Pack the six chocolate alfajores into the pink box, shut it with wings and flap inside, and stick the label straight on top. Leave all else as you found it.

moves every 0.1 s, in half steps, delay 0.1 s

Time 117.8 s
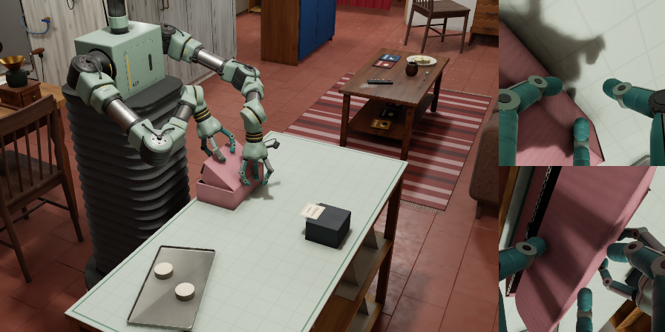C530 R475738680543589483576454454064t500452646i530517645m470522645e425700626 L505754664503599483587489452050t500533646i529485646m472483647e495688744

R485538510510498518500t500505500e481532505 Li499488501
R483534511514498527500t500503500i504502501m498496501 L493502504i498489500
R485538510517498527500t500503500i504502500m497496501
R486542509515498521500t500502500i504502500m497497501
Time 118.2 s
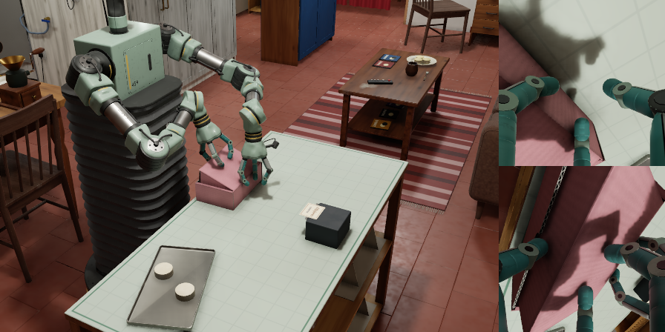C530 R473745681535593487580463453062t500453646i531518646m471521645e422705627 L504754664503599483587489452052t500533646i530481647m471483647e495688744

R489546506t500501500m497498501 Li498494499
R493542504504500505500i503501501m497499501 Li497496499
R497532503t500502500i501500501m499498501
R498516501m499498501 L496494501i497497500
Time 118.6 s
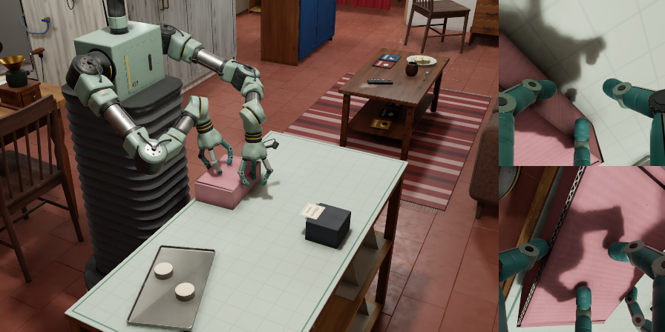C530 R471750682529595492583471452066t500453646i534519646m470520646e420709628 L504754665503599483587489453052t500533646i529478647m471483647e495689744

R495492504 L500476497i498498500
R491470505 L508456494i498498500
R489454506 L514442491i499499500
R488446504t500501500i505504500m492504500e520464489 L515442490i501504500
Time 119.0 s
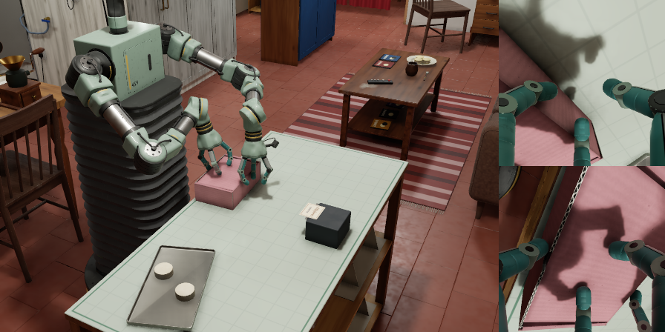C530 R471751682529595491583471452066t500454646i534519646m469519646e420708628 L504752664503598483588490453052t500533646i527477647m471483647e495688744

R489458506t500498500i506504500m491505500 L509458495i502506500
hold
hold
hold
